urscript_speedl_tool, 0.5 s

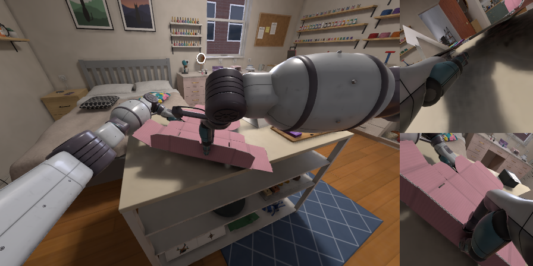R 24 303 382, -4 100 0, 4 1 100, 0, tips 22 43 152, 29 60 154, 6 59 153. L -103 424 690, 35 94 -3, -93 35 9, 35, tips 72 -128 92, 38 -177 120, 6 -189 126. Base. Head 1 32. Camera 1183, 0 53 85, 100 0 0

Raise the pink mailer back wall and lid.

speedl(in_tool([-0.002, -0.001, 0.060, -0.13, -0.06, 0.00]), a=5) # right
rq_move(255) # right
set_thumb([0.000, 0.000, 0.000]) # right
set_index([0.000, -0.002, -0.002]) # right
set_middle([0.001, 0.004, 0.003]) # right
speedl(in_tool([-0.010, -0.002, 0.002, -0.01, 0.02, 0.04]), a=5) # left
rq_move(180) # left
set_thumb([0.000, 0.000, 0.000]) # left
set_index([0.000, 0.000, 0.000]) # left
set_middle([0.000, 0.000, 0.000]) # left
set_base([0.000, 0.000, 0.000])
set_head([0.00, 0.00])
